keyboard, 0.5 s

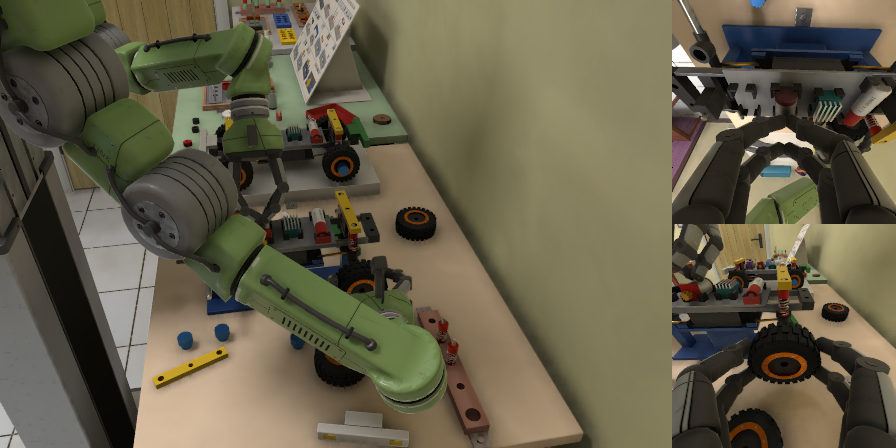R 38 577 638, -16 36 92, 98 0 17, 68, tips 19 -42 146, 18 43 147, -18 42 147, -18 -41 146. L -119 497 719, 10 82 -56, 99 0 17, 0, tips 18 7 146, 18 -5 143, -18 -5 146, -18 7 146. Base. Camera 670, 0 58 81, 100 0 0

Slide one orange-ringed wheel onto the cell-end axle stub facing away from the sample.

R> a3 r1 w14 x15 L> middle 0 1 0 ring 0 -1 0
